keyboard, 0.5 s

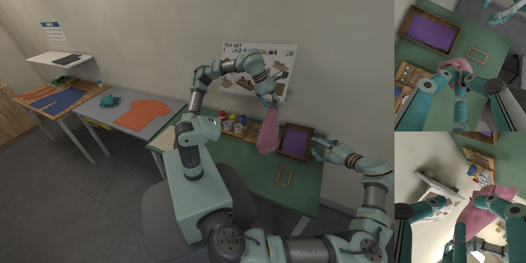R 476 651 574, -31 31 90, -93 9 -35, 45, tips 0 -31 147, 27 15 147, -27 16 147. L 299 498 700, 46 88 -11, 34 -29 -90, 1, tips 0 7 148, 7 -5 148, -8 -4 149. Base. Camera 892, -8 66 75, 99 13 0

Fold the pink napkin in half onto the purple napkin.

L> d3 w2 k6 q13 j2 z53
